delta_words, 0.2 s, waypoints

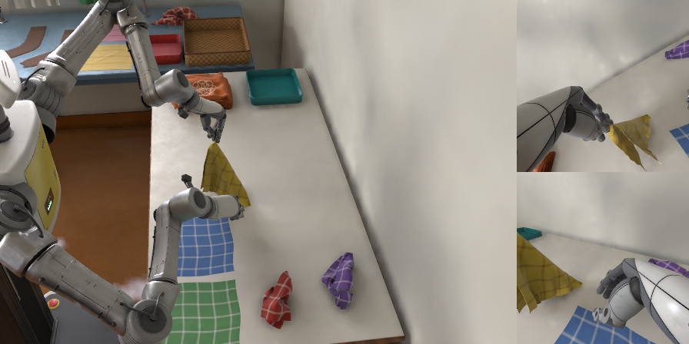R -83 1178 1106, -11 87 49, 98 0 22, 26, tips 15 30 134, 25 72 135, 7 72 135, -11 72 132. L -121 1049 1303, 0 100 0, -94 0 -34, 0, tips 19 -53 133, 29 -59 137, 5 -40 129, -11 -51 131. Base. Camera 1288, 1 68 74, 100 -2 0

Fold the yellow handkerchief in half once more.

R right 0t500500500i500500500m500500500r500500500 L right 0t505461474i488533483m500502499r500500500 B500500500
